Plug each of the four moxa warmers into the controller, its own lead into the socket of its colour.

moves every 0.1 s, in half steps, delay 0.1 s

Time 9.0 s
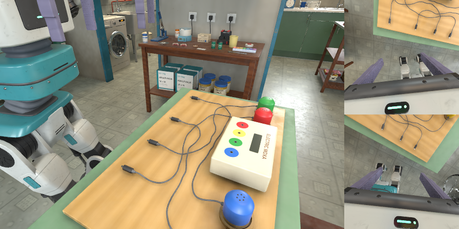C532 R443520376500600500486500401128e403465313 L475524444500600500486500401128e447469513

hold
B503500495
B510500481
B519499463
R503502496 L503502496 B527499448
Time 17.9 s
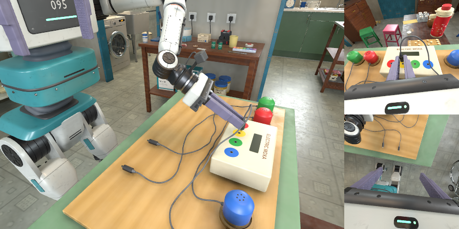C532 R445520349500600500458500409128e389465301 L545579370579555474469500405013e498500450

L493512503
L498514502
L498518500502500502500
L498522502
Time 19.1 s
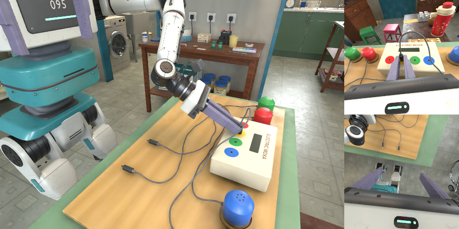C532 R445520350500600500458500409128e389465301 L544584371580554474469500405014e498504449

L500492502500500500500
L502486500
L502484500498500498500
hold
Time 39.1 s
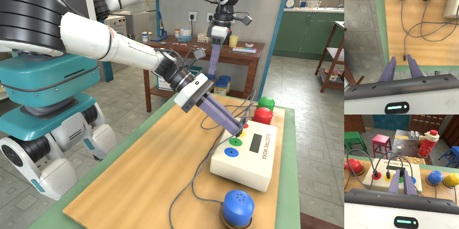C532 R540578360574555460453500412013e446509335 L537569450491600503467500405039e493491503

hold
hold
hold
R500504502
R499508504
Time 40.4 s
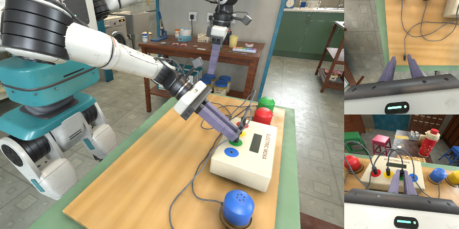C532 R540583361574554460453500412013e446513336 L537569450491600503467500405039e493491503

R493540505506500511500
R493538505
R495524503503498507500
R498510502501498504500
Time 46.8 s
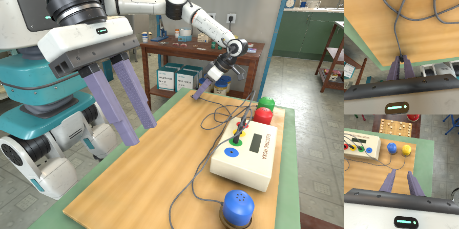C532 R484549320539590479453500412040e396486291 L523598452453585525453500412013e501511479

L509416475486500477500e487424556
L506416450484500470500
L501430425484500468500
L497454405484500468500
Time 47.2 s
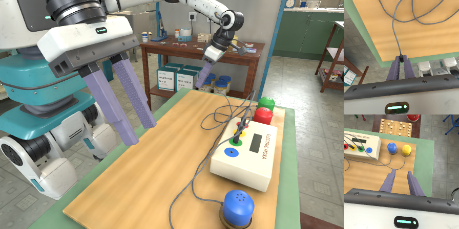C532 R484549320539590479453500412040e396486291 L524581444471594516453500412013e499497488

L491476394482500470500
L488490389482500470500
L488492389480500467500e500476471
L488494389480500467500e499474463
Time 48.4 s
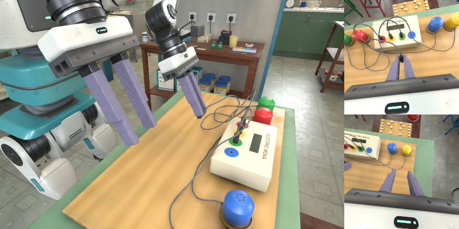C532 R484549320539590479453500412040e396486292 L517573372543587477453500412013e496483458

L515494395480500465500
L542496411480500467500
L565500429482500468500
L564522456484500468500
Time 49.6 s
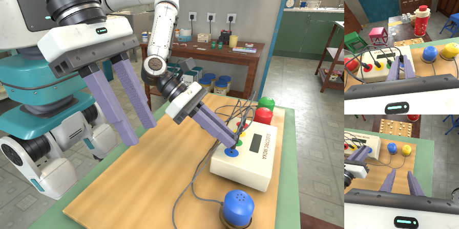C532 R484549320539590479453500412040e396486291 L534579350573555460453500412013e492497437

hold
L498504500
L498508502
L498512502
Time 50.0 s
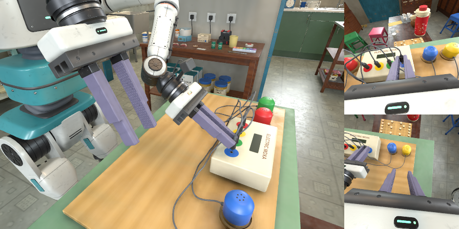C532 R484549320539590479453500412040e396486291 L534580350574555460453500412013e492497437

L500514500
L500516500
L498522502502500502500
L495530503503500505500
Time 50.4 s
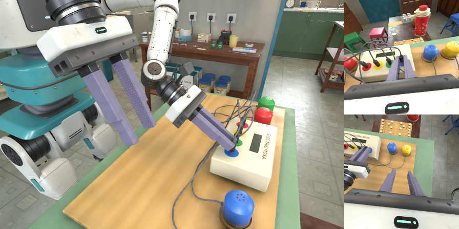C532 R484549320539590479453500412040e396486291 L534581350574554460453500412013e492499436

L495538503505500507500
L495544503504500509500
L493548505506500511500
hold
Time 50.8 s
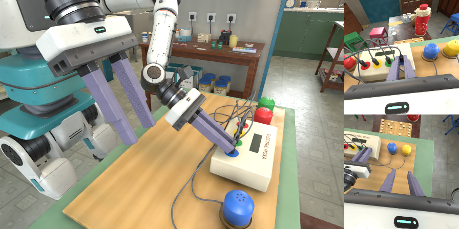C532 R484549320539590479453500412040e396486291 L534583350574554460453500412014e492501436

L493538505
L495524503503500507500
L498510502501500504500
L500500500502500502500
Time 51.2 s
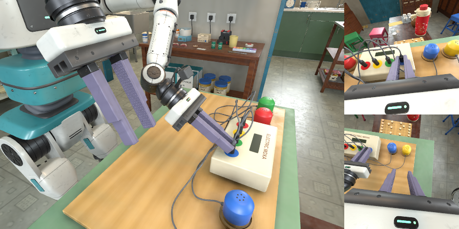C532 R484549320539590479453500412040e396487291 L534583350575554460453500412013e492501436

L500494500500500500500
L502492500
hold
hold
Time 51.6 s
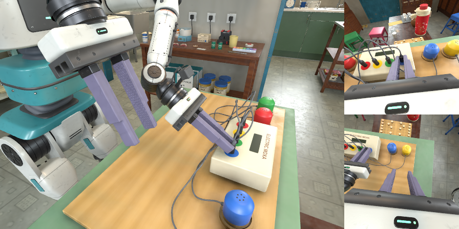C532 R484549320539590479453500412040e396487291 L534583350574554461453500412013e492501436

L500494500498500498514
L500496500
hold
hold
hold
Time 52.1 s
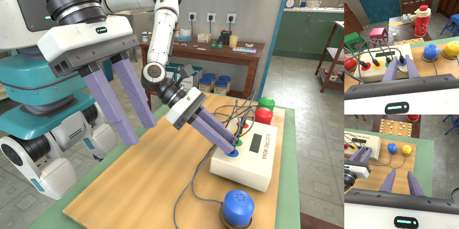C532 R484549320539590479453500412040e396486291 L534582350575553460453500412027e492500436

hold
hold
L500502500
hold
hold
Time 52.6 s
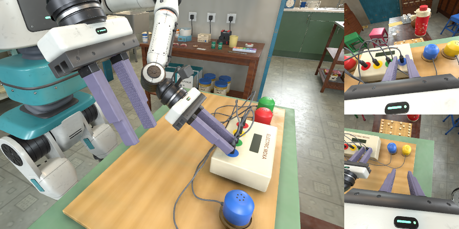C532 R484549320539590479453500412040e396486291 L534583350575553460453500412027e492501436

hold
L491496506
L477488512502500502500
L461476521503500507500
L445468530506500511500
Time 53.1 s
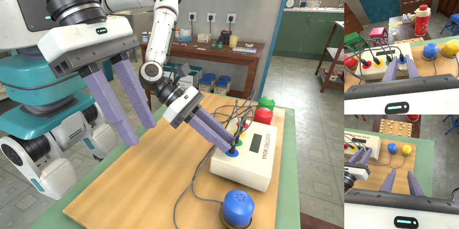C532 R484549320539590479453500412040e396486291 L532582351574554460453500412027e492499437

L436456534507500514500
L432448535509500516540
L434442536511500516540
L438440532511500516540
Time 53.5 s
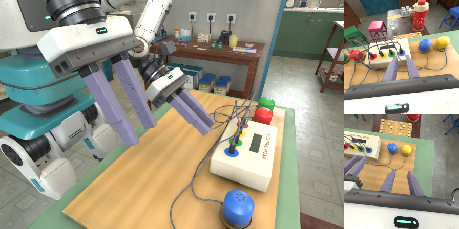C532 R484549320539590479453500412040e396486291 L518572358568563463453499412027e492487442

L447446528509500518540
L458456524509500518540e489454526
L470468516507500514526
L482480509504500509500
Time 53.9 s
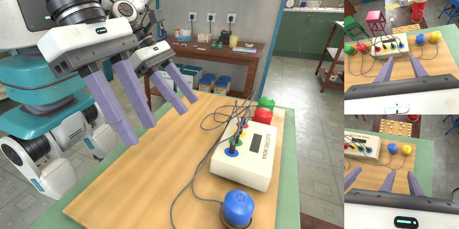C532 R484549320539590479453500412040e396486291 L506560365559574468452500412067e490474450

L493492503
L498498500
hold
hold
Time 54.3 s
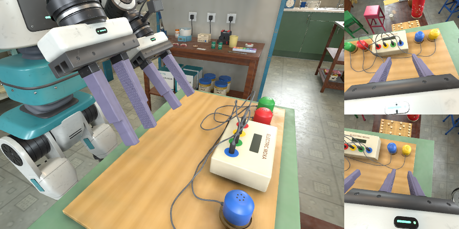C532 R484549320539590479453500412040e396486291 L504558366557576469452499412070e489473451

hold
hold
hold
hold
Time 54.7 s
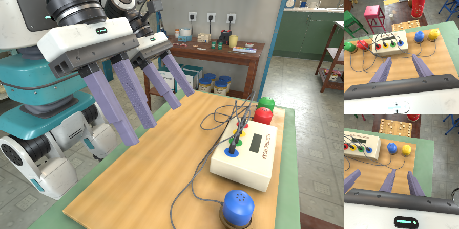C532 R484549320539590479453500412040e396486291 L504558366557576469453499412070e489473451

hold
hold
hold
hold
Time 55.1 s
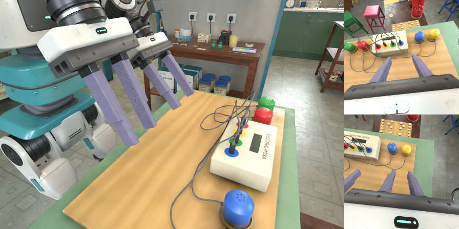C532 R484549320539590479453500412040e396486291 L504558366557576469453499412070e489473451

done
